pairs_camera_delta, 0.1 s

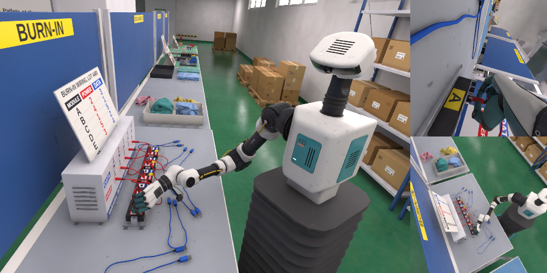R -293 277 975, -94 33 6, 6 34 -94, 1, tips 18 34 107, 20 55 109, 7 46 62, -10 43 55, -22 42 51. Base. Camera 1619, 8 -89 -44

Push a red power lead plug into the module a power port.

position x=-1 y=+4 z=+2 rotation rx=+0.3 ry=+0.3 rz=-0.5 grip=-1 thumb thumb_x=+1 thumb_y=+9 thumb_z=-4 index index_x=+1 index_y=-9 index_z=-5 middle middle_x=+0 middle_y=+0 middle_z=+0 ring ring_x=+0 ring_y=+0 ring_z=+0 little little_x=+0 little_y=+0 little_z=+0 | base forward=+0 left=+0 turn_left=+0.0
